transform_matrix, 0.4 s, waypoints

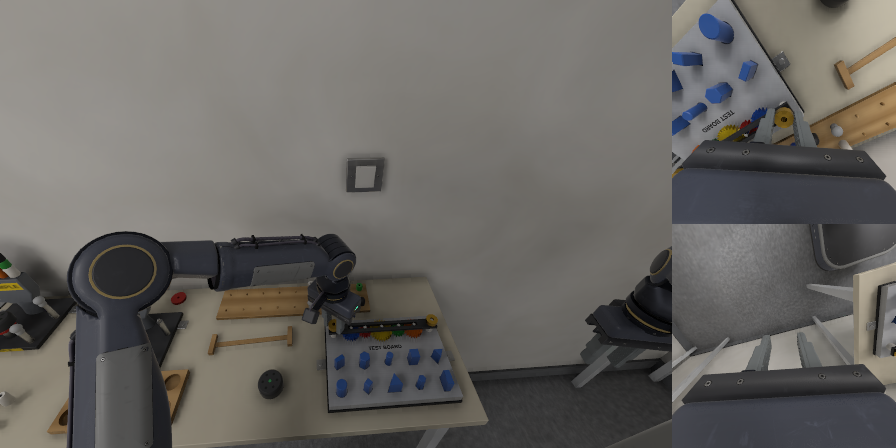R 268 -527 152, 0 0 -100, 22 98 0, 37. L 436 -40 71, 1 0 -100, 64 77 0, 26. Base. Camera 59 -10 657, 79 -7 -60, -9 -100 0
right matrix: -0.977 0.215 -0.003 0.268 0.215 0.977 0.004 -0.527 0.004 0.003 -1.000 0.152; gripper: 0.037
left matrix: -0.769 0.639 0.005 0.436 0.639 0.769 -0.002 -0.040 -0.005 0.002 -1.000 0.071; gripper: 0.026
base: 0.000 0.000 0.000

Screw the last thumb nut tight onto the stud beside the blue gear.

right matrix: -0.977 0.215 -0.003 0.268 0.215 0.977 0.002 -0.527 0.003 0.002 -1.000 0.152
left matrix: 0.040 0.999 0.005 0.435 0.999 -0.040 0.001 -0.040 0.002 0.005 -1.000 0.072; gripper: 0.000
